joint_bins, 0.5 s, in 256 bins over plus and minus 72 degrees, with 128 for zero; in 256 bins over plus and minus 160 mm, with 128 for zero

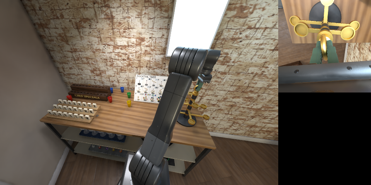R joints 28 37 51 0 92 59, 544 -327 1117, -1 0 -100, 100 6 -1, 10. Torso joints 429. Base. Head 9 36. Camera -81 12 1487, 80 12 -58, 15 -99 0

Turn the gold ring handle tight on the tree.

128 128 128 128 128 128 83 128 128 128 128 128 128
